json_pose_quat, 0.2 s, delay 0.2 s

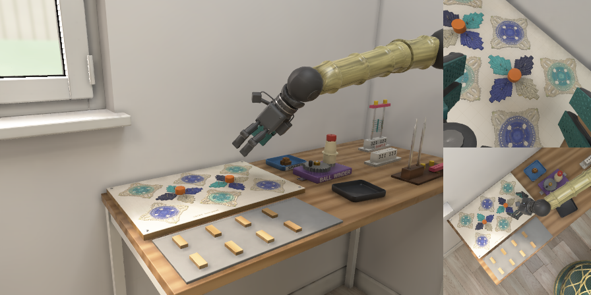R 804 -248 144, 65 2 -76, 3 -100 1, 112. Base. Camera 388 571 390, 51 -82 -27, -85 -53 0
{"arm": {"position": [0.804, -0.248, 0.144], "rotation": [0.002, -0.938, -0.017, -0.347], "gripper": 0.112}, "base": [0.000, 0.000, 0.000]}

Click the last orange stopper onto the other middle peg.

{"arm": {"position": [0.737, -0.246, 0.181], "rotation": [0.002, -0.939, -0.017, -0.345]}}
